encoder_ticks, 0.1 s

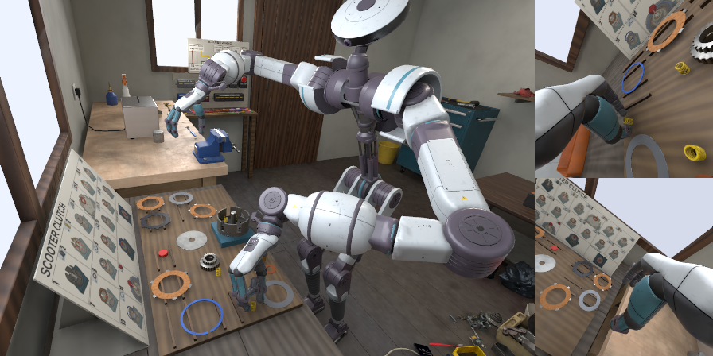R joints 145 82 -122 129 -115 63 -126, 600 -367 286, 0 1 -100, 100 0 0, 85, tips 22 6 153, 30 110 155, 6 112 154. L joints 74 53 -75 116 15 -94 67, 663 296 41, -1 41 -91, -98 -20 -8, 10, tips 21 -36 153, 23 -79 155, 9 -54 93. Torso joints 484. Base. Camera 953 734 647, -51 -74 -44, -84 53 8
3699,2980,658,3516,736,2762,614,85,22,6,153,30,110,155,6,112,154,2887,2648,1190,3372,2223,982,2809,10,21,-36,153,23,-79,155,9,-54,93,484,0,0,2048

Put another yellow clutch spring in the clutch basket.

3699,2980,658,3516,736,2762,614,86,22,5,153,30,111,155,6,112,154,2883,2647,1189,3368,2219,985,2811,10,22,-37,153,23,-79,155,8,-54,93,484,0,0,2048
